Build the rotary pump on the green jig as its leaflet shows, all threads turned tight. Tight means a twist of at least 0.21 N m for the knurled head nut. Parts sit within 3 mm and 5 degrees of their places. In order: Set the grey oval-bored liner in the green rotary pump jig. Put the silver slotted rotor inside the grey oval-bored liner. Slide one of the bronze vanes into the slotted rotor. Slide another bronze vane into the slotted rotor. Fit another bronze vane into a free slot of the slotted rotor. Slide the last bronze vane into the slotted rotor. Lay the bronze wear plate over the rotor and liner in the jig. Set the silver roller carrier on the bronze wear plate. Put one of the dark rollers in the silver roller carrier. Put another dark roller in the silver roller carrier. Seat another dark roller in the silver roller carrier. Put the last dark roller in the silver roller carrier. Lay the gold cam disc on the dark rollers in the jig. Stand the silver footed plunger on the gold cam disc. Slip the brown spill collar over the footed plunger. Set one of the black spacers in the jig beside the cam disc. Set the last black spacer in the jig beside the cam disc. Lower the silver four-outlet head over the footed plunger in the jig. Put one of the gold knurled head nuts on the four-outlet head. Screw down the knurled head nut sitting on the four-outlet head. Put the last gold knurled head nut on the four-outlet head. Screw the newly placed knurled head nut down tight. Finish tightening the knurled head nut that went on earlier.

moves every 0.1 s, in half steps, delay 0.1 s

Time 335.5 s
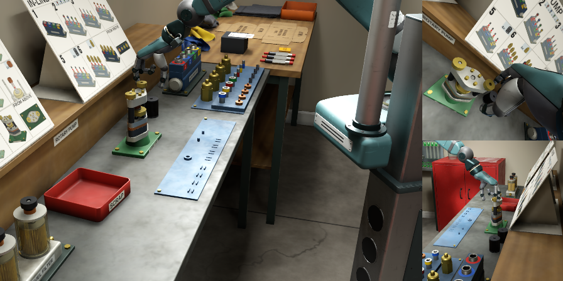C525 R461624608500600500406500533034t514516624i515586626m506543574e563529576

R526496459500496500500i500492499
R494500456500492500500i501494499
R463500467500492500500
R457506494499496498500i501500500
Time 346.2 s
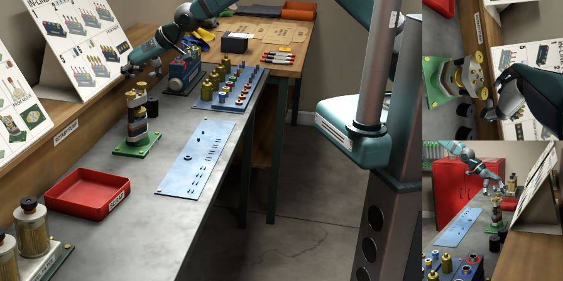C525 R453622607487588545404499473022t516521607i517572607m506543574e561530573

hold
R500500500500500500500
R500502500i500501500
R500510500
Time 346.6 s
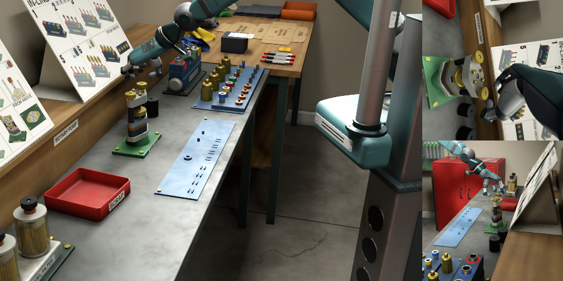C525 R453622607487588545404500473023t516520606i517573608m506543574e561531573

R500518500
R500522500
R502520499
R502516499
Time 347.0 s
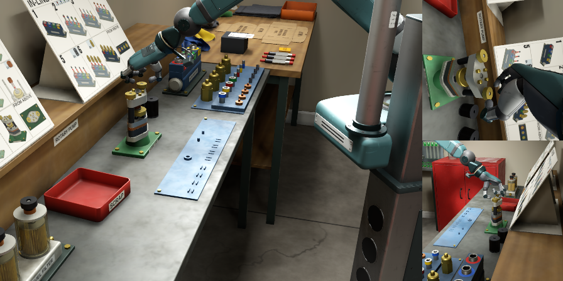C525 R453625607487588545404500473023t516520606i517573608m506543574e560532573

R500510500
hold
hold
Rt501506500i501494500
Rt501512500i501488500
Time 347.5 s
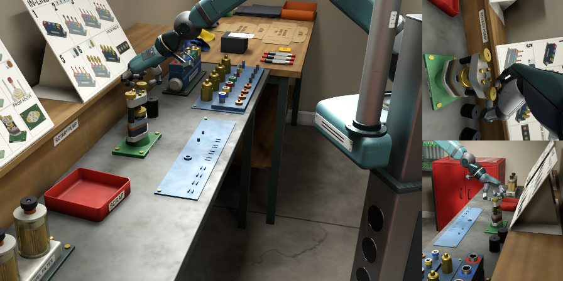C525 R453627607487588545404500473023t516520606i517573608m506543574e559533573

Rt501511500
Rt500499499i500499499
R501502502t500505496i501494495m500500497
Rt501512494i503488492
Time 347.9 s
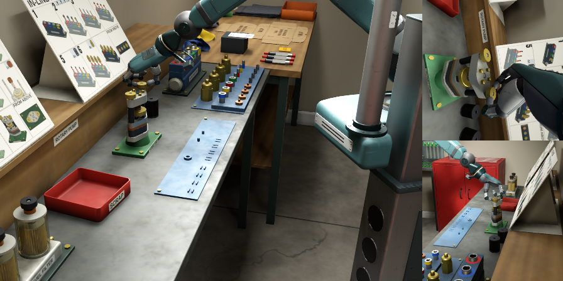C525 R453627607487588545404500473014t517526607i517567609m506543574e559533573

Rt502515494i503485492m500500497
Rt501516494i503483492m500500497
Rt502517493m500500497
Rm500500497
